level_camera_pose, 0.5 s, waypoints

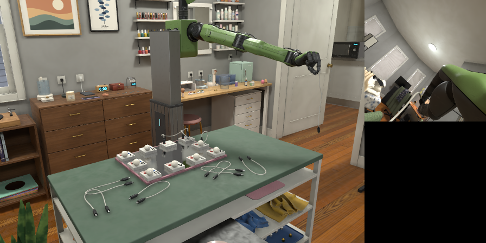R 601 174 1312, 1 59 -81, 18 -79 -58, 1, tips 14 35 124, 16 58 125, 6 44 66, -10 42 58. Base. Camera 1415, -1 29 96, 100 2 0
R650543578501559419518421442001t500500500i500500500m500500500r500500500 B500500500

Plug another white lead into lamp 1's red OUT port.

R650543578501559419518421442000t501506498i501495499m500500499 B588501509
